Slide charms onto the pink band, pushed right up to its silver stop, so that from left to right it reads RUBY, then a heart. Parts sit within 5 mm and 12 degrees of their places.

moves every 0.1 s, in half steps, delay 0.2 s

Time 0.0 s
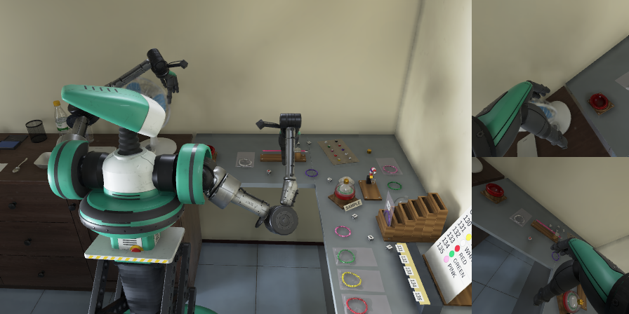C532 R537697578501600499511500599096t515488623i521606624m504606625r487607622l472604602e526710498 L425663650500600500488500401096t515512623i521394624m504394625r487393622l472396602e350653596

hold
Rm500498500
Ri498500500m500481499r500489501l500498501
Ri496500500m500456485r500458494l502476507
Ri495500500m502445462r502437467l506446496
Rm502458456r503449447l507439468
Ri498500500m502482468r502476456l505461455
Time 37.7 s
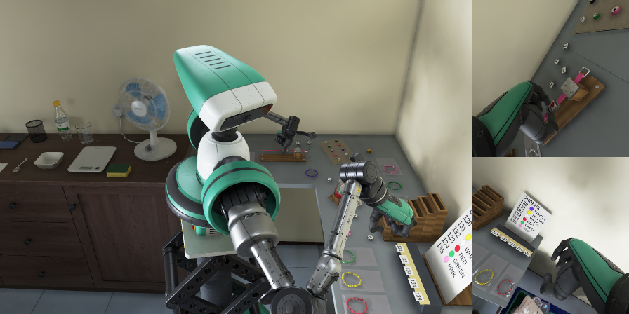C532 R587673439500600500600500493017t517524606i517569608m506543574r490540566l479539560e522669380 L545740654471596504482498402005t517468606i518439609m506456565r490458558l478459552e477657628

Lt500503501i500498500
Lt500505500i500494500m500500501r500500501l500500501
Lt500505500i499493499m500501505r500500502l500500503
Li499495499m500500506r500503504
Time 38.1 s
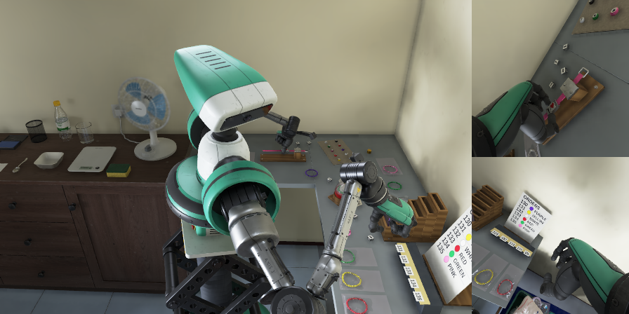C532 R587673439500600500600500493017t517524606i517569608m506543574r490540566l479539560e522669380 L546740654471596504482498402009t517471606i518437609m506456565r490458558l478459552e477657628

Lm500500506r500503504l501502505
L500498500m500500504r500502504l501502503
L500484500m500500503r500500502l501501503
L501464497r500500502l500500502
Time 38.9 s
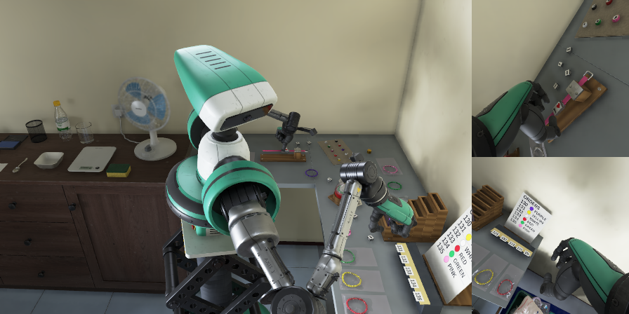C532 R587673439500600500600500493017t517524606i517569608m506543574r490540566l479539560e522669380 L546733653471596504482498402017t517476606i517431608m506456574r490461565l479461559e475655628

L547436407501516502500
L554454397499520503500e551490499
L557468391498524501500e566488494
L558478388500526500500
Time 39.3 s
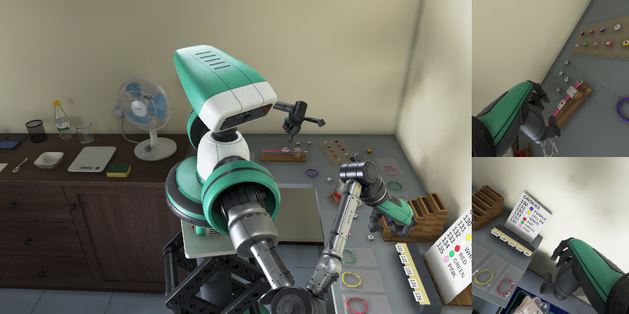C532 R587673439500600500600500493017t517524606i517569608m506543574r490540566l479539560e522669380 L553716639472596507473499404017t517476606i517431608m506456574r490460566l478461559e477654628

L557490386500530500500
L557496386501534502500
L559498385500536500500
L556500385500536500500e580498469
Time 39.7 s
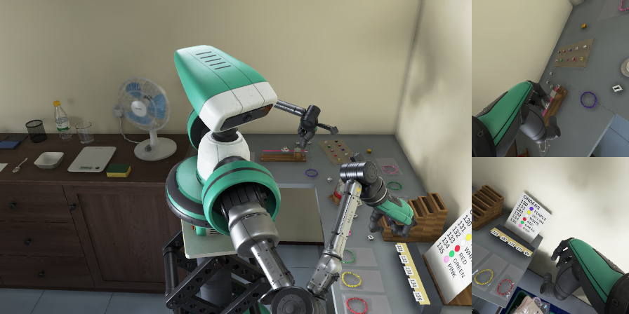C532 R587673439500600500600500493017t517524606i517569608m506543574r490540566l479539560e522669380 L565711616473596513455499411017t517476606i517431608m506456574r490460566l479461559e491652627

L556500385500538500500e579494465
L557500386500538500500e578496459
L555506387500536500500e577502453
L556508389499532498500e575504444
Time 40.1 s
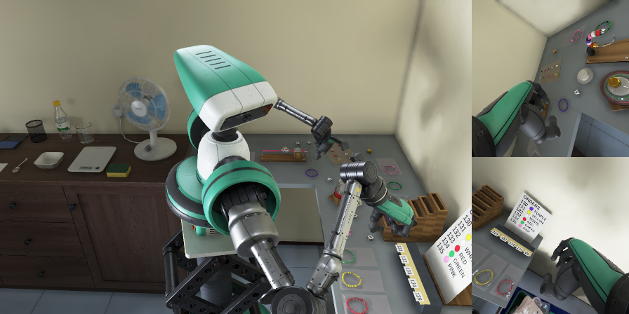C532 R587673439500600500600500493017t517524606i517569608m506543574r490540566l479539560e522669380 L578710592477595521432500426017t517476606i517431608m506456574r490460566l479461559e509652620

L556520389499530498500e572510439
L554528390499526498500e571514431
L551544396500522500500e564522427
L549558406500518500500e556530425
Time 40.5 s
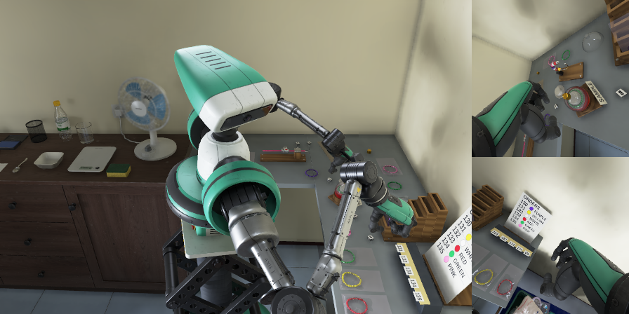C532 R587673439500600500600500493017t517524606i517569608m506543574r490540566l479539560e522669380 L590713568483595526417500445017t517476606i517431608m506456574r490460566l479461559e525653608

L538574425499514498500e541538435
L527584446499512498500e527542446
L515584468499508498500e513540464
L508574485499506498500e506534477
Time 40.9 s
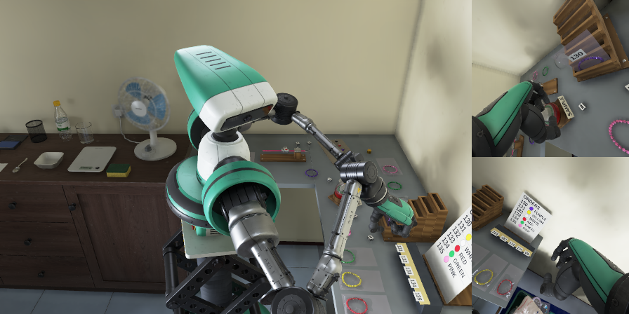C532 R587673439500600500600500493017t517524606i517569608m506543574r490540566l479539560e522669380 L600725548486595528410499457017t517476606i517431608m506456574r490460566l479461559e537659593

L503554496
L499532503
L499516503
hold
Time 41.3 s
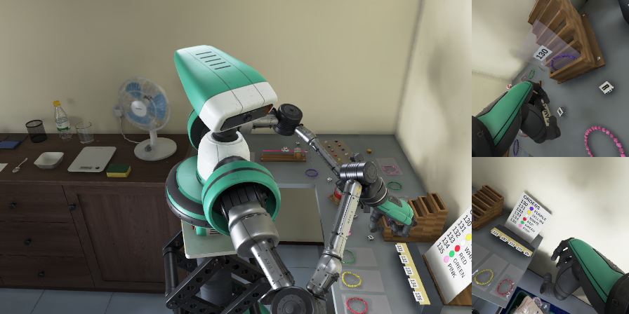C532 R587673439500600500600500493017t517524606i517569608m506543574r490540566l479539560e522669380 L603740543487595529408499461017t517476606i517431608m506456574r490460566l479461559e539666587

hold
hold
L500504504
L498508510
L498516514
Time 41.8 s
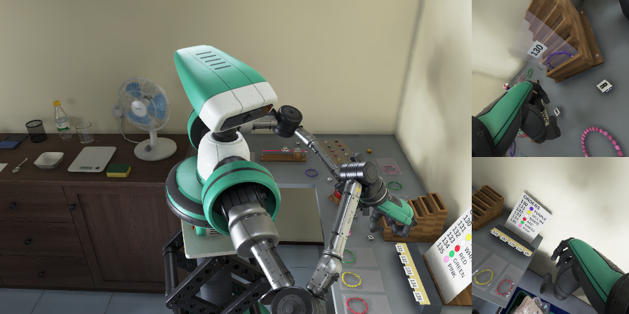C532 R587673439500600500600500493017t517524606i517569608m506543574r490540566l479539560e522669380 L603742543488595528408500461017t517476606i517431608m506456574r490460566l479461559e539667586

L499522512500502500500
L499526507
L499524503
L501520502
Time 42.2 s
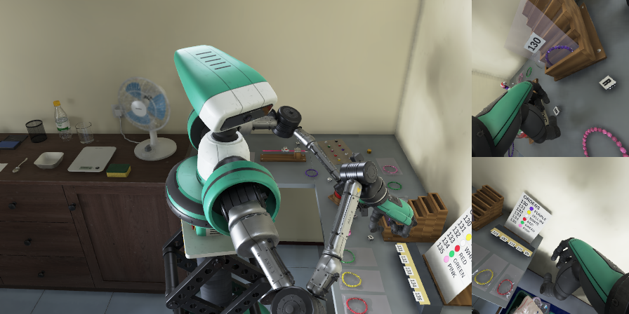C532 R587673439500600500600500493017t517524606i517569608m506543574r490540566l479539560e522669380 L603745545488595529408500462017t517476606i517431608m506456574r490460566l479461559e538668587

L500516500
L498512501
L500508500
hold
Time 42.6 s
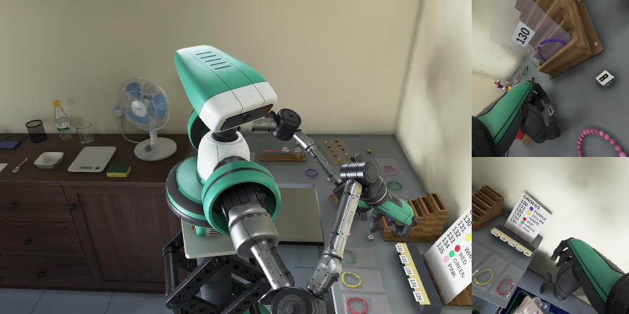C532 R587673439500600500600500493017t517524606i517569608m506543574r490540566l479539560e522669380 L603750546488595529408500462017t517476606i517431608m506456574r490460566l479461559e538671587

hold
hold
Lt500495500i500505500
hold
hold
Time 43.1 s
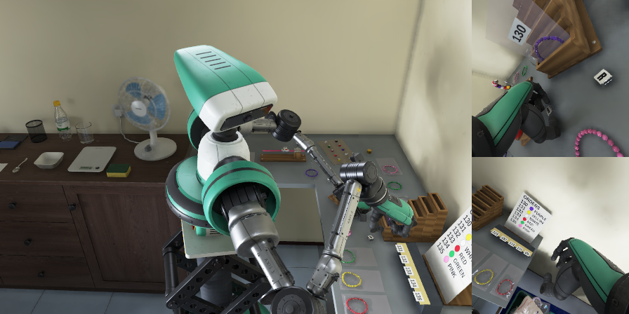C532 R587673439500600500600500493017t517524606i517569608m506543574r490540566l479539560e522669380 L603751546488595529408500462017t517475606i517431608m506456574r490460566l479461559e538671586

Li500505500
Lt500499500i500505500
Lt500498500
Lt500497500i500505500
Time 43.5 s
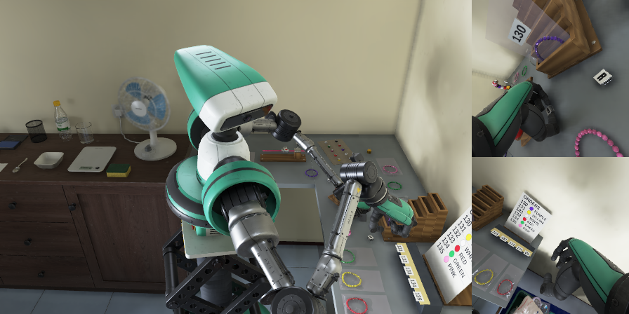C532 R587673439500600500600500493017t517524606i517569608m506543574r490540566l479539560e522669380 L603751546488595529408500462009t517471607i518437608m506456574r490460566l479461559e538671586

Lt500498500i500501500
Lt501499499i501502499r500500499
Lt501498498i501503498m500500497r500500497l500500497
L498492501l501500497
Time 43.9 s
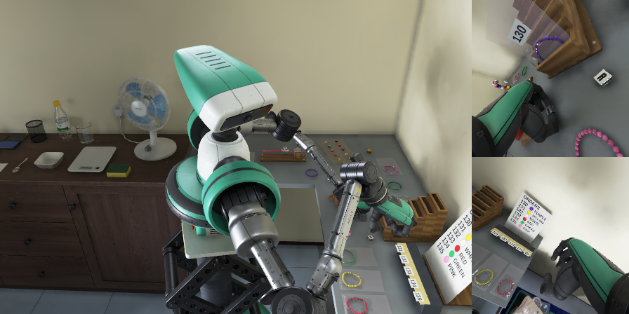C532 R587673439500600500600500493017t517524606i517569608m506543574r490540566l479539560e522669380 L603751546488595529408500462007t517469607i518440608m506456574r490460566l479461559e538671586

L498474501t500497499i500504499m500500497r500500497
L500446500499502498500t500499499i500503499m500500497r500500497l501499498e501468515
L500418500500508500500m500500497e499452525
L499394503500512500500r500499498l500499498e493444535
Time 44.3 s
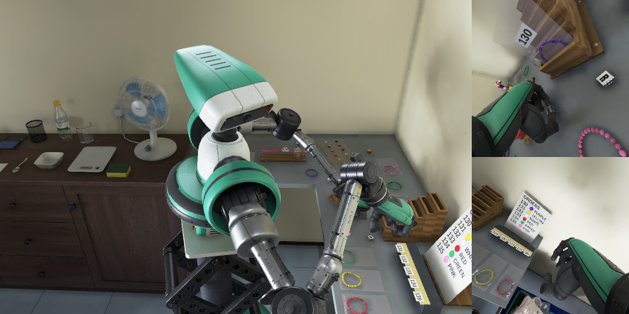C532 R587673439500600500600500493017t517524606i517569608m506543574r490540566l479539560e522669380 L602747546488595528408500462006t518468606i518440608m506456571r490460563l479461557e538670587

L494380510501516502500l500500499e485440541
L488372517500520500500e475436548
L480374528500524500500t500498499e461438560
L470384542499528503500i501503499m500500499e446446567
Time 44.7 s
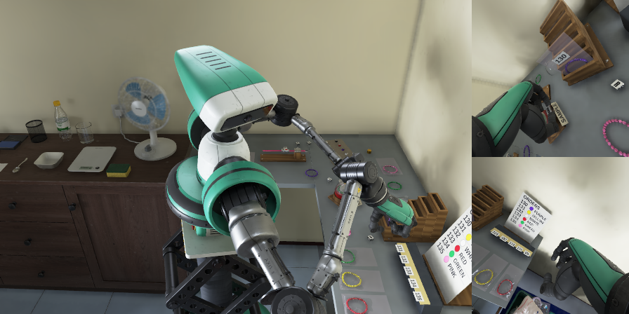C532 R587673439500600500600500493017t517524606i517569608m506543574r490540566l479539560e522669380 L602724547491595530404500471006t518469606i518440608m507456568r490459560l479459555e536659594

L463394556499530503500i501504499r500499499l500500499e427454577
L457410566499534503500t500497498i501504498m500499498r499499498e412468578
L452430573500536500500m500499498l500499498e395478577
L449448577500538500500r500499498
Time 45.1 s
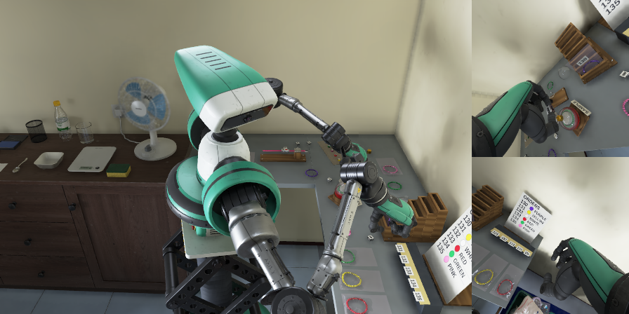C532 R587673439500600501600500493017t517524606i517569608m506543574r490540566l479539560e522669380 L595700557498595531400500492005t518468606i519440608m507456567r490459560l479460554e525647608

L447462578498538501500m500500499
L447472578499538503500
L447480578500540500500
L449490577500540500500
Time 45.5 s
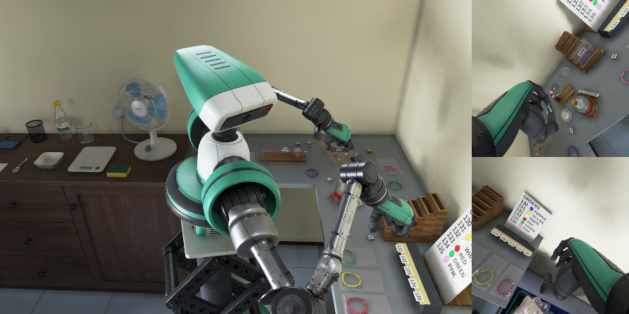C532 R587673439500600501600500493017t517524606i517569608m506543574r490540566l479539560e522669380 L585690573507595530402501520006t518468606i519440608m507455565r490458558l478459552e501645623

L449494577499540503500
L451498576499540503500
L453498575500540500500
L454500573500540500500
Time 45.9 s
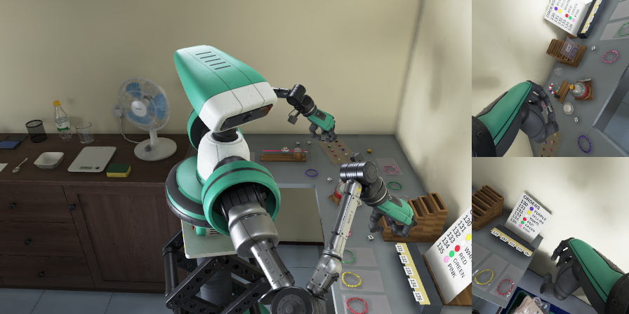C532 R587673439500600501600500493017t517524606i517569608m506543574r490540566l479539560e522669380 L574688589515595527412500548005t518468606i519440608m507455565r490458558l478459552e475649628

L454500573500540500500
L451500576500542500500
L448500580500544500500e462514490
L445504586500546500500e470514493
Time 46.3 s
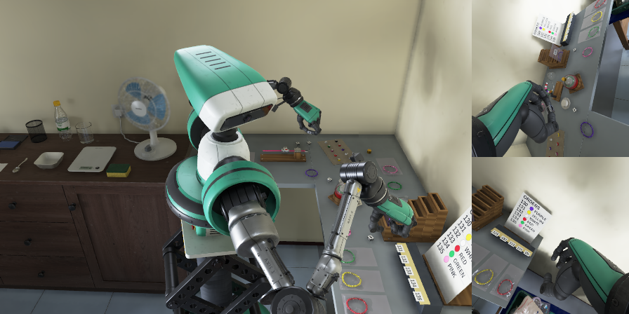C532 R587673439500600501600500493017t517524606i517569608m506543574r490540566l479539560e522669380 L564688604522595522430500571005t518468606i519440608m507455565r490458558l478459552e458652627

L439508593501546502500e479510495
L436514599501546502500e492504497
L433528603501546502500e503502501
L433546603501544502500e513500504
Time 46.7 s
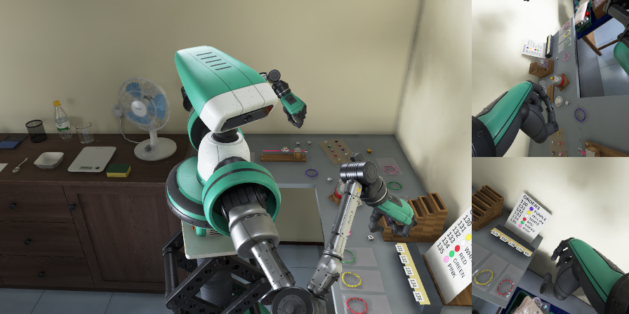C532 R587673439500600500600500493017t517524606i517569608m506543574r490540566l479539560e522669380 L552689623529595513456501590005t518468606i519440608m507455565r490458558l478459552e451655624

Re498500501 L438562598502540504500e519500506
L445582586502534504500
L453596571504530503500
L463610555504524503500
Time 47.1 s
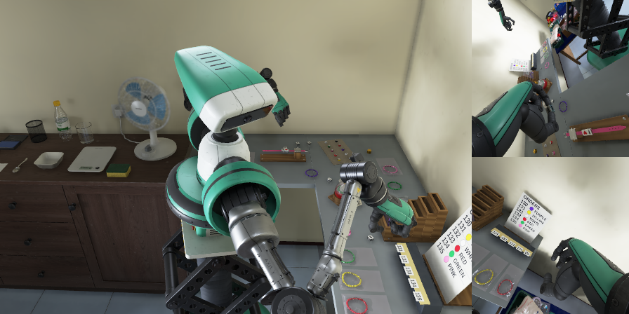C532 R587673439500600500600500493017t517524606i517569608m506543574r490540566l479539560e522670380 L539699644532595504485501599005t518468606i519440608m507455565r490458558l478459552e452655625

L476608537501520502500
L485600523501516502500
L491588513503512501500
L496566506503508501500
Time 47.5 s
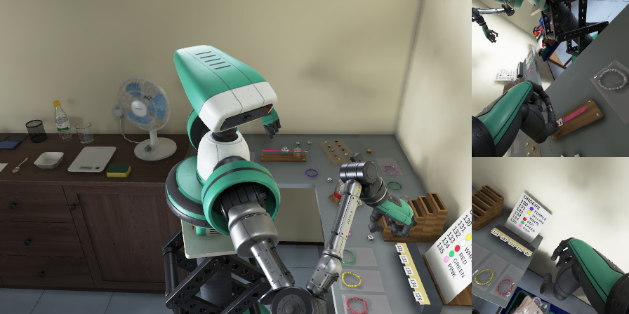C532 R587673439500600500600500493017t517524606i517569608m506543574r490540566l479539560e522670380 L532722654531595498501501600005t518468606i519440608m507455565r490458558l478459552e460654627

L498544501
L498524501
Lt500500499i500504499
Li500503499m500500501r500501501l500501501
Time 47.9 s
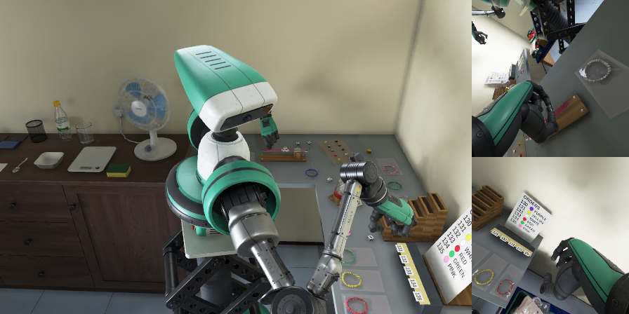C532 R587673439500600500600500493017t517524606i517569608m506543574r490540566l479539560e522669380 L532735655531595498506500600005t518468606i519440608m507455565r490458558l478459552e468655628

Lm500501502r500501502
Ll501501502
Lt500499500
L499500498500502500500
L491500500501506502500
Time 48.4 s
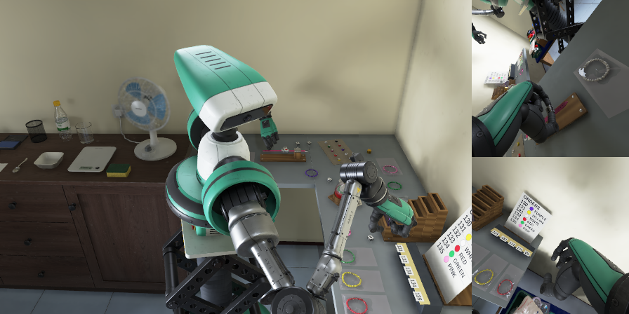C532 R587673439500600500600500493017t517524606i517569608m506543574r490540566l479539560e522669380 L531735655531595498506500600006t518469606i518440608m507456567r490459559l478460554e468655628

L480500501500510504500
L470502504500516504500
L464504505501518506500
L462504504500512504500
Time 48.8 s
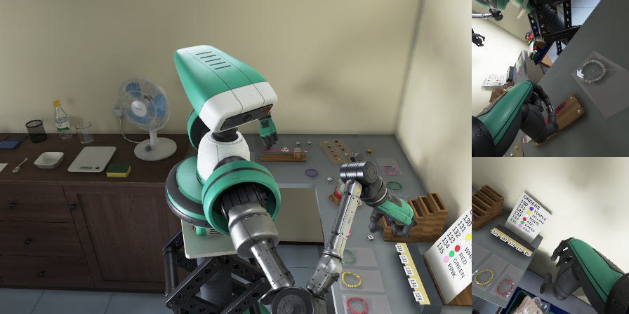C532 R587673439500600500600500493017t517524606i517569608m506543574r490540566l479539560e522669380 L529735655529596497510500600006t518469607i518440608m507456567r490459560l479460554e468655628

L462506504
L468510503500502500500
L474514502
L487514500
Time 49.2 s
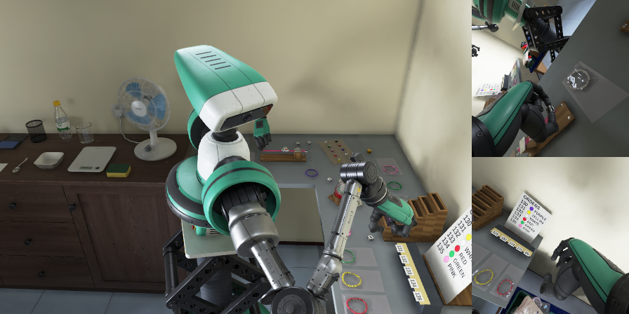C532 R587673439500600500600500493017t517524606i517569608m506543574r490540566l479539560e522669380 L522737656527596495518500598006t518469607i518440608m507456567r490459560l479460554e466655628

L497512499
L504508500
L506504499
L508502498
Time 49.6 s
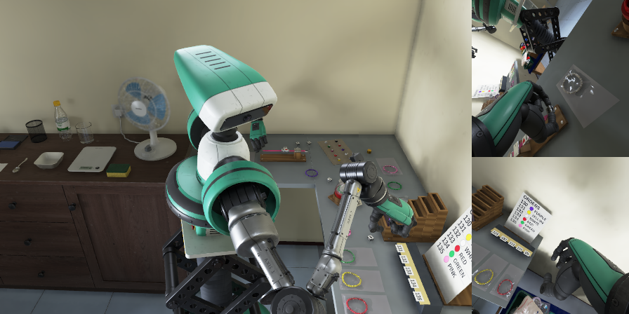C532 R587673439500600500600500493017t517524606i517569608m506543574r490540566l479539560e522669380 L518739656527596495519500598006t518469607i518440608m507456567r490459560l479460554e465655628

L508500498
L506500499
L504500500
L504500500
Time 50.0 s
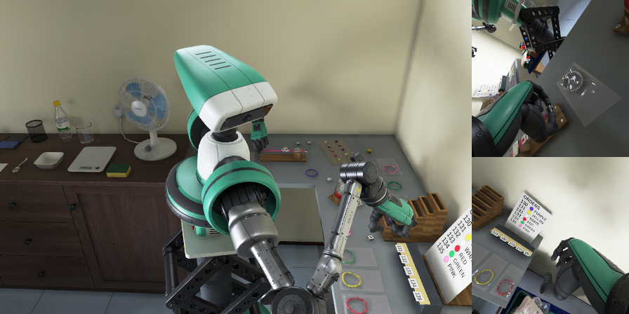C532 R587673439500600500600500493017t517524606i517569608m506543574r490540566l479539560e522669380 L520740656527596495519500598006t518469607i518440608m507456567r490459560l479460554e467655628

L504500500
hold
L502500499
L502498499
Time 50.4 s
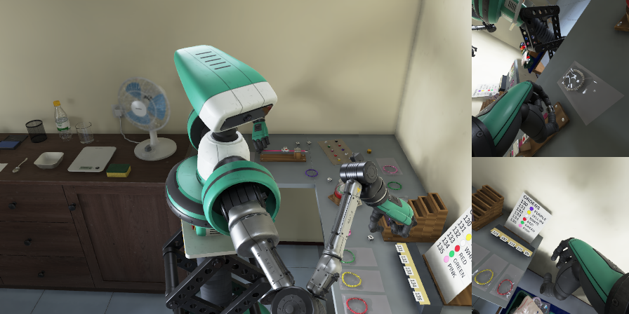C532 R587673439500600500600500493017t517524606i517569608m506543574r490540566l479539560e522669380 L521740656527596495519500598006t518469607i518440608m507456567r490459560l479460554e468656628

hold
hold
L500500500
hold
